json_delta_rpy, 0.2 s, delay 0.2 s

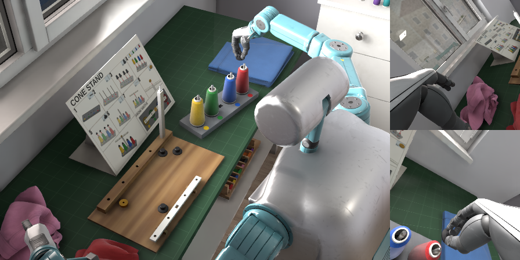R 628 -577 910, 0 1 -100, 94 -34 0, 9, tips 14 35 124, 24 57 126, 6 59 125. L 515 459 996, 34 -14 -93, -88 31 -36, 96, tips 15 12 123, 21 -106 124, 4 -106 125. Base. Camera -173 812 2034, 43 -59 -69, -81 -59 0

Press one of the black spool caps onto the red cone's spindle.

{"right": {"position": {"x": -9.1, "y": 3.6, "z": -1.5}, "grip": 0.00}}
